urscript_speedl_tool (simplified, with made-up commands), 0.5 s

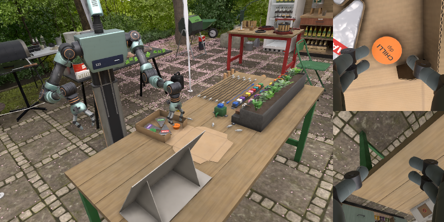R -532 683 1132, 28 94 -18, 95 -25 18, 59, tips 0 -38 146, 12 37 147, -12 37 147. L 7 776 1264, 0 100 -1, 80 0 60, 54, tips 0 35 145, 12 -35 147, -12 -36 147. Base. Camera 832, -4 48 88, 100 8 0

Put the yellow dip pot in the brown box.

right: speedl(in_tool([0.000, 0.000, 0.000, 0.00, 0.00, 0.00]), a=5)
right: rq_move(137)
right: set_thumb([0.000, 0.000, 0.000])
right: set_index([0.000, 0.000, 0.000])
right: set_middle([0.000, 0.000, 0.000])
left: speedl(in_tool([0.113, 0.097, -0.066, 0.00, 0.01, 0.64]), a=5)
left: rq_move(93)
left: set_thumb([0.000, 0.010, 0.000])
left: set_index([0.000, -0.009, 0.000])
left: set_middle([0.000, -0.011, 0.000])
set_base([0.000, 0.000, 0.000])
